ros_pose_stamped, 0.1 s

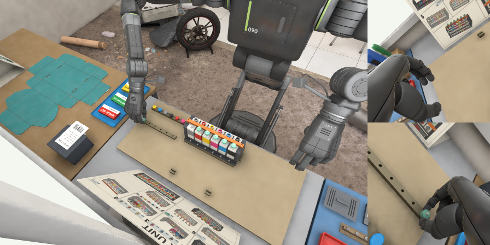R 471 -324 33, 0 0 -100, 95 31 0, 4, tips 15 33 124, 16 59 126, 6 44 72, -10 40 63, -21 39 57. L 421 256 204, 0 0 -100, -100 1 0, 40, tips 15 -19 124, 24 -74 125, 6 -74 125, -10 -41 66, -22 -39 59. Base. Camera 787 156 772, -44 -35 -83, -53 84 -8
right_pose: {position: {x: 0.4714, y: -0.3236, z: 0.0332}, orientation: {x: 0.589, y: 0.808, z: 0.001, w: 0.000}}
right_gripper: {position: 0.0040}
right_thumb: {thumb_x: 0.0150, thumb_y: 0.0325, thumb_z: 0.1242}
right_index: {index_x: 0.0163, index_y: 0.0593, index_z: 0.1257}
right_middle: {middle_x: 0.0062, middle_y: 0.0437, middle_z: 0.0717}
right_ring: {ring_x: -0.0099, ring_y: 0.0402, ring_z: 0.0634}
right_little: {little_x: -0.0210, little_y: 0.0393, little_z: 0.0566}
left_pose: {position: {x: 0.4210, y: 0.2561, z: 0.2037}, orientation: {x: 0.704, y: -0.710, z: -0.002, w: 0.001}}
left_gripper: {position: 0.0402}
left_thumb: {thumb_x: 0.0148, thumb_y: -0.0190, thumb_z: 0.1244}
left_index: {index_x: 0.0237, index_y: -0.0739, index_z: 0.1254}
left_middle: {middle_x: 0.0062, middle_y: -0.0744, middle_z: 0.1251}
left_ring: {ring_x: -0.0096, ring_y: -0.0405, ring_z: 0.0661}
left_little: {little_x: -0.0215, little_y: -0.0392, little_z: 0.0593}
base: {forward: 0.0000, left: 0.0000, turn_left: 0.000}

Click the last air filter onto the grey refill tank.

right_pose: {position: {x: 0.4722, y: -0.3229, z: 0.0397}, orientation: {x: 0.589, y: 0.808, z: 0.001, w: 0.000}}
right_gripper: {position: 0.0000}
right_thumb: {thumb_x: 0.0160, thumb_y: 0.0404, thumb_z: 0.1219}
right_index: {index_x: 0.0175, index_y: 0.0513, index_z: 0.1231}
right_middle: {middle_x: 0.0062, middle_y: 0.0438, middle_z: 0.0686}
right_ring: {ring_x: -0.0099, ring_y: 0.0403, ring_z: 0.0614}
right_little: {little_x: -0.0206, little_y: 0.0392, little_z: 0.0550}
left_pose: {position: {x: 0.4208, y: 0.2561, z: 0.2038}, orientation: {x: 0.704, y: -0.710, z: -0.001, w: 0.001}}
left_gripper: {position: 0.0400}
left_thumb: {thumb_x: 0.0149, thumb_y: -0.0191, thumb_z: 0.1240}
left_index: {index_x: 0.0236, index_y: -0.0740, index_z: 0.1254}
left_middle: {middle_x: 0.0062, middle_y: -0.0745, middle_z: 0.1251}
left_ring: {ring_x: -0.0096, ring_y: -0.0406, ring_z: 0.0654}
left_little: {little_x: -0.0213, little_y: -0.0395, little_z: 0.0595}
base: {forward: 0.0000, left: -0.0002, turn_left: 0.000}
